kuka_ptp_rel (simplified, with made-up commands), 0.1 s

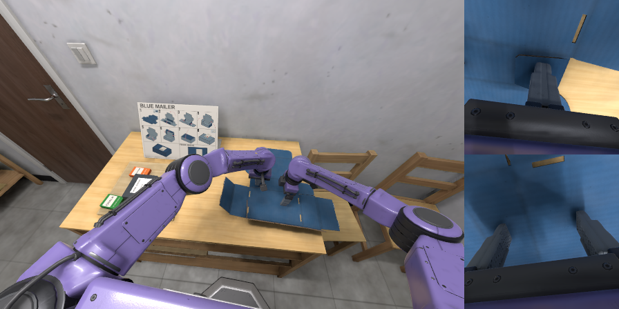R joints 70 33 85 75 -76 -80 -24, 552 -164 16, 0 8 -100, -100 0 0, 94. L joints 87 -15 40 40 -40 -62 66, 592 -40 25, 13 0 -99, -1 100 0, 0. Torso joints 793. Base. Head 9 48. Camera 124 12 728, 66 10 -74, 16 -99 0

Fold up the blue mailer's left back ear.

R: GRIP(94.0)
L: PTP_REL {A1 2.92, A2 1.25, A3 -0.30, A4 5.04, A5 -0.40, A6 1.43, A7 1.68}
